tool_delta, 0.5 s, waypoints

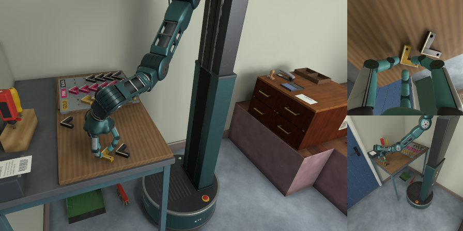R -217 570 626, 0 100 0, 81 0 -59, 32, tips 0 -24 152, 21 12 152, -21 12 152. Base. Camera 1487, 4 55 84, 100 -6 0

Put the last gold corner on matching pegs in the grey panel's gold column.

R498499521500500498488t500506500i494497500m506497500 B500500500
